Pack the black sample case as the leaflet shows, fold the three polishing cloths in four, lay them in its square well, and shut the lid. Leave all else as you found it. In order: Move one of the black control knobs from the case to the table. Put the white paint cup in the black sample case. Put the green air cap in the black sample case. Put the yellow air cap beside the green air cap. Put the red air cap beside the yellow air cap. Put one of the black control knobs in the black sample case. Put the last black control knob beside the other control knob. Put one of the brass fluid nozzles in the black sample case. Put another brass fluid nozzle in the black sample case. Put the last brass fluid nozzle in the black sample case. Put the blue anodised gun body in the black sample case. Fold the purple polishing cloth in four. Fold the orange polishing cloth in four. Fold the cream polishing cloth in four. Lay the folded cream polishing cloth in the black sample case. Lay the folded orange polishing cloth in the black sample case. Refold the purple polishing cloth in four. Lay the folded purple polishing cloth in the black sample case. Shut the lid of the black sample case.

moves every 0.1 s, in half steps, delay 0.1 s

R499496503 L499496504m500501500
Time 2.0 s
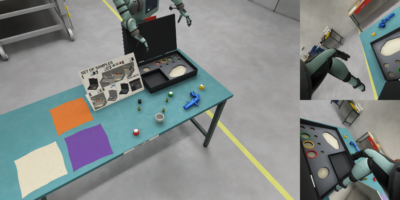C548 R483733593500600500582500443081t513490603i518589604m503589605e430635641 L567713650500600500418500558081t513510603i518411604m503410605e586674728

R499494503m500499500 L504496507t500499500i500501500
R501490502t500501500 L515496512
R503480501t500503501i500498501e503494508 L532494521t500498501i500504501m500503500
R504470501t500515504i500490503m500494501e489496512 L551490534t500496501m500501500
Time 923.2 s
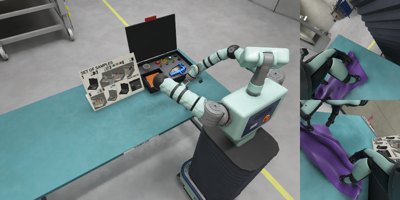C548 R561790530498600499413498451047t513510604i518568605m503571606e634699532 L571788495498600499407498462046t512490604i518432605m504431605e514691453

L499506498
L501504497
hold
hold
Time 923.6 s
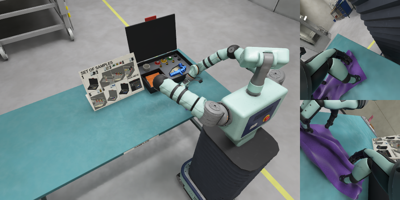C548 R561790530498600499413498451047t513510604i518568605m503571606e634699532 L571790494498600500407498462046t512490604i518432605m504431605e514692453

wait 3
L502500499
hold
L500500500
hold
L501500497
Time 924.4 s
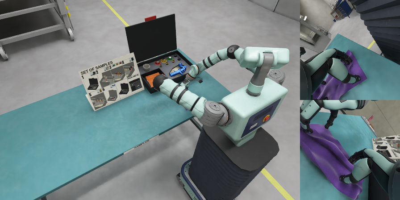C548 R561790530498600499413498451047t513510604i518568605m503571606e634699532 L571790494499600500407498462046t512490604i518432605m504431605e514693453

L501502497m500501500
hold
Li500499500
L500502500498500501500
Lm499500500
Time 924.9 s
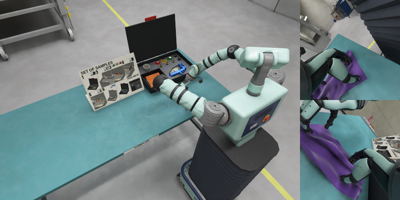C548 R561790530498600499413498451047t513510604i518568605m503571606e634699532 L571790494499600500407499462045t512490604i518432605m504432605e514693453

hold
hold
L499500498500500500500i500499501
L499502498501500497500
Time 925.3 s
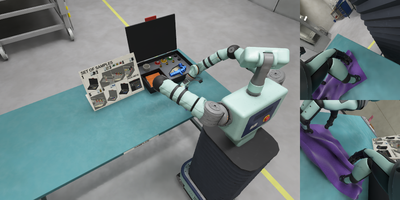C548 R561790530498600499413498451047t513510604i518568605m503571606e634699532 L571790494499600499407499462045t512490604i517432605m503432605e513694453

L499502498501500497500m500500501
Li501499500
L502502499
hold
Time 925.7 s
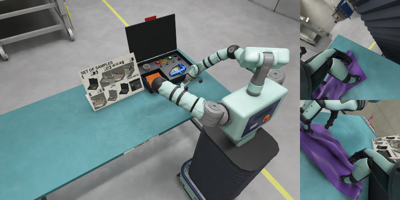C548 R561790530498600499413498451047t513510604i518568605m503571606e634699532 L571790494501600500407501462046t512490604i518432606m503431606e512695451

L499502498t500497500i500501500m500502500
Lt501489499i500506499m500504499
L497502497t501482497i500511498m500507498
Ri500499500 L495502497t501481496i500513498m500508498
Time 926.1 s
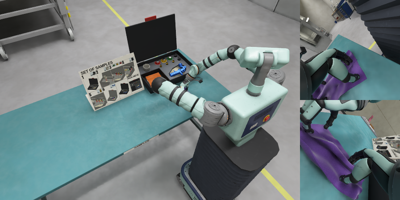C548 R561790530498600499413498451047t513510604i518568605m503571606e634699532 L571790494501600500407501462041t513486604i518433605m503433605e512695451

L495502497t501485497i500511498m500507499
L495500497i500508499m500506500
L496500495t500500501i500503501
L497500497t499514504i500492503m500498502
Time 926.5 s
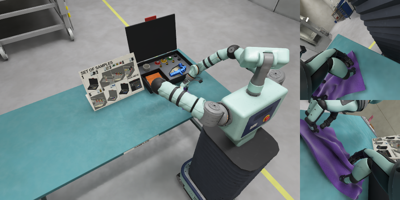C548 R561790530498600499413498451047t513510604i518567605m503571606e634699532 L570791494501600500407501462008t514466601i518448603m503443604e511696451

L497502497i500490502m500496502
Li500489502m500495502
Li500490502
R502504499
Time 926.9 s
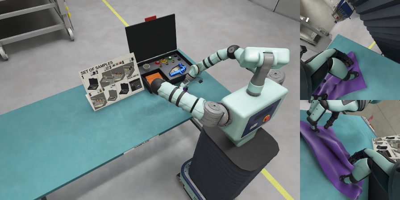C548 R561790530498600499413498451047t513510604i518567605m503571606e634699532 L569790493501600500407501462026t513480605i518442605m503441605e511695450

Li500492501
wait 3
Li501495501
R502494499t500500501i500501500
R502488499t500495501i500506501m500504500 Li501496501m501500501
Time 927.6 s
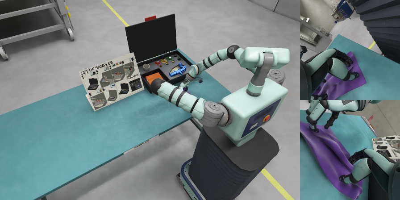C548 R561790530498600499413498451047t513510604i518567605m503571606e634699532 L569790493501600500407501462029t513481605i517439605m503439606e510696449

R502484499t500495500i500506500m500503500
R503478497t500490500i500511500m500508500
R503476497t500495500i500505500m500504500 Li500497501
R503478497t500494500i500506500m500506500 Lm499500500
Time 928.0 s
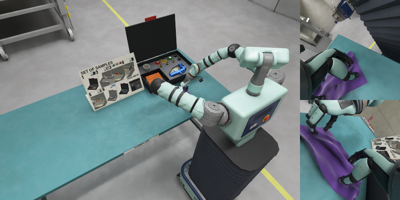C548 R561788530497600499413497451055t513506605i518573606m503574606e635696532 L569790494501600500407501462029t513481605i518439606m504440606e510696449

R508482493497500503500t500501500i500499500m500499500
R513486489495502510500t500508500i500495500m500496499 Li500497500
R518490485492504515500t500503500i500497500
R520490483492506515500t500502500i500497500m500495500 L502506499
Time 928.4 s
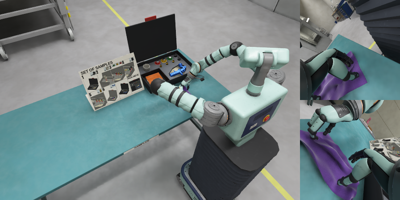C548 R563784528494600497413493452062t513502605i518576606m503577605e639694534 L569790493501600500407501462029t513481605i518440606m503440606e510696449

R521492480492506515500t500505499i500493499m500495500
R520492479492504515500t500508499i500491499m500495500
R520492479492504515500t500509499i500490499m500491500 Lm500500499
R521492480490506516500t500506500i500495500m500490500
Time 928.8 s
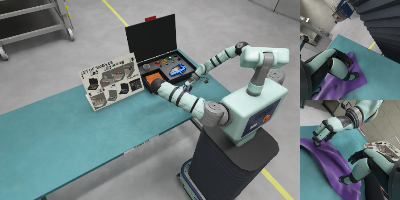C548 R567782524482598492412480456048t513509605i518569605m503571605e650698538 L569790494501600500407501462028t513481605i518440605m503440605e510696449

R519492481490506516500t500507500i500492500m500488500
R519494481492504515500t500510500i500496500m500495500 Li500498501
R516498480492504515500t500510500i500496500m500495500 Lm500500501
R515502480494504513500t500503500i500496500m500495500
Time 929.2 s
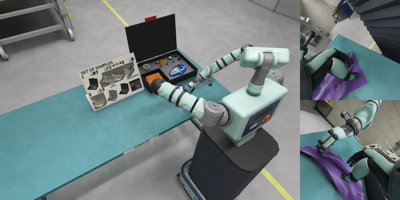C548 R570781520470595487414468462029t513518604i518560605m503559605e662705541 L569790494501600500407501462028t513481605i518440605m503440604e510696449

R513504481496502512500t500503500 Li500498500
R511506482496502512500t500503500i500496500m500495500
R511508482496502512500i500496500m500495500
R510508480496502512500t500504500i500496500
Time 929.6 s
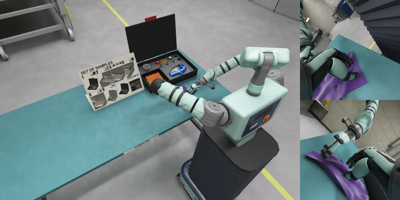C548 R573782516462591485416459465020t513523604i518557605m503554605e670714540 L569790494501600500407501462028t513481605i518440605m503440605e510696449

R511508482494502513500t500504500i500496500m500496500
R510508484494502513500t500504500i500496500
R508508487497502509500t500504500i500496500
R505510490t500501500i500499500
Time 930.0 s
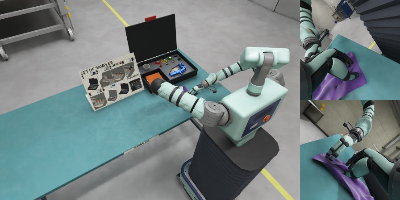C548 R575784512453586481420449468009t513528604i518551605m503548605e677725537 L569790494501600500407501462028t513481605i518440605m503441605e510696449

R503510495t500507498i500496499m500497499
R501510497t500502500i500499500m500499500
R501512497t500507498i500496499m500498499 Li500498501
R501510497t500498501i500500501m500501501
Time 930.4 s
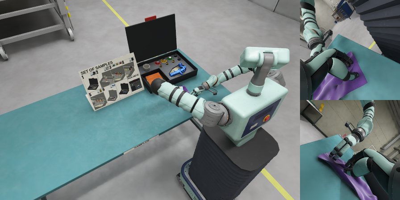C548 R576787511451585481421448469001t513533604i518548605m503546605e679728536 L569790494501600500407501462028t513481605i518440605m503441605e510696450

R501506497 Lm500499500
R499504498
R500502500m500501500
Rt499497501
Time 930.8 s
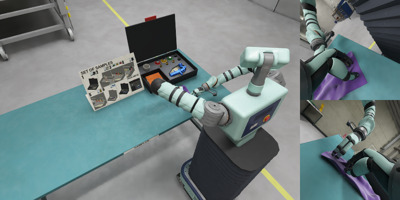C548 R576789510451585481421448469002t513533604i518548606m503547606e679730535 L569790494501600500407501462028t513481605i518440605m503440605e510696449

hold
hold
Rt500498500
hold
Lm500500501
hold
R500498500
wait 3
R502500499
R502502499
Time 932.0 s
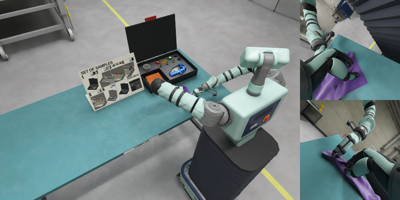C548 R576789511451585481421448469004t513531604i518548606m503548605e679730535 L569790494501600500407501462028t513481605i518440605m503440605e510696449

R500502500t499498501
R499502498
hold
R500502500
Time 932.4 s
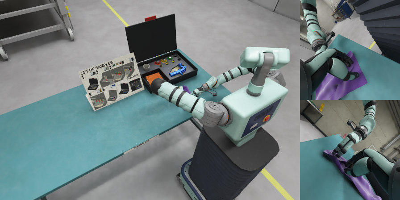C548 R576790511451585481421448469003t512532604i518548606m503548605e679731535 L569790494501600500407501462028t513481605i518440605m503440606e510696449

R500504500 Lm500499500
hold
Rt500495501
Rt500494501
hold
Rt500493502 Li500498500
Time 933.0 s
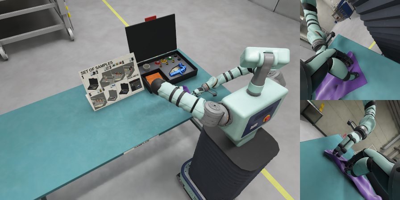C548 R576790511451585481421448469002t513534604i518548606m503548605e679731535 L569790494501600500407501462028t513481605i518440605m503440605e510696449

R499502498t500493502
Rt500492502
R499504498 L501502497496500508500
Rt500491502 L502502499494500515500
L502502499
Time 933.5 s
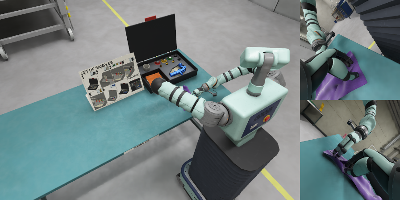C548 R576790511451585481421448469002t513533604i518548606m503548605e679731534 L569790493499600499407499462028t513481605i518440605m503440605e512694451

Rt500490502 L499502498497500505500i501499501m499500500
R499504498 L499500498
Rt500489502
L497502497m501500500
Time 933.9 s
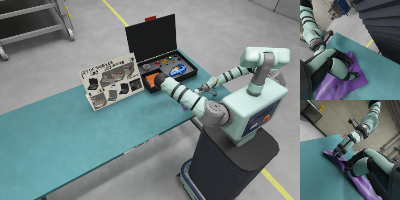C548 R576790511451585481421448469002t513534604i518548606m503548605e679731534 L569790494495600497408494462028t513481605i518440605m503440605e515690454

Rt500488503 L492502494m501500500
L492502494
R499504498t500487503 L490500495i499500500
L490500495i499501500
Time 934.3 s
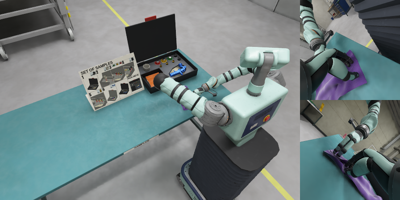C548 R576790511451585481421448469002t513533604i518548606m503548605e679731534 L568790493495600497408494462029t513481605i518439606m504440605e514690453

Rt500486503 L490502495
L492500494i500502500
Rt500485503 L492500494
L490500495i500503500
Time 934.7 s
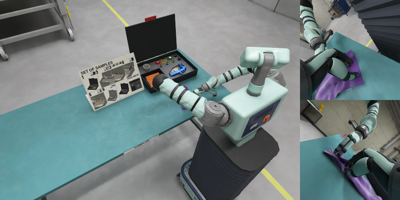C548 R576790511451585481421448469002t513533604i518548606m503548605e679731534 L566790492495600497408494462029t513481605i518439606m504440605e513691452

L490500495
Rt500485503 Li500502499
Rt500484503 Li500502499
hold
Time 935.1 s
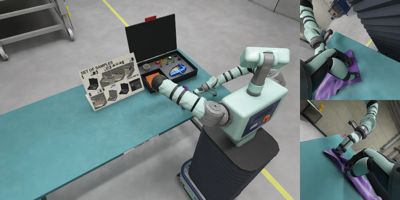C548 R576790511451585481421448469003t513533604i518548606m503548605e679731535 L565790492495600497408494462028t513481605i518440606m504440605e511691450

R502504499
hold
Rt500484502 Li500499500
hold
Rt499484502
hold
L499500498
L495500497
